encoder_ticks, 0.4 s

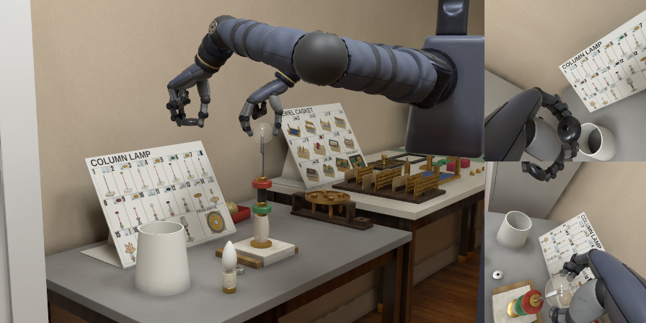R joints 97 9 -90 102 63 -74 67, 485 120 338, 0 0 -100, 86 50 0, 48, tips 15 15 124, 24 77 125, 6 77 125, -10 43 56, -22 41 51. L joints 117 73 -105 106 82 -66 32, 547 364 387, 0 0 -100, -100 7 0, 37, tips 15 -21 124, 24 -72 126, 7 -73 125, -10 -43 56, -22 -42 51. Torso joints 728. Base. Camera -208 1562 560, 45 -87 -19, -89 -46 0
3153,2149,1029,3206,2767,1206,2815,48,15,15,124,24,77,125,6,77,125,-10,43,56,-22,41,51,3374,2878,855,3253,2978,1300,2408,37,15,-21,124,24,-72,126,7,-73,125,-10,-43,56,-22,-42,51,728,0,0,2048

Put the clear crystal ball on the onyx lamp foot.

3119,2149,1005,3211,2722,1222,2833,33,16,36,120,23,66,123,6,66,122,-10,43,56,-21,40,52,3374,2879,855,3254,2977,1299,2408,22,16,-39,120,22,-64,124,7,-64,123,-10,-43,56,-21,-41,51,729,0,0,2048
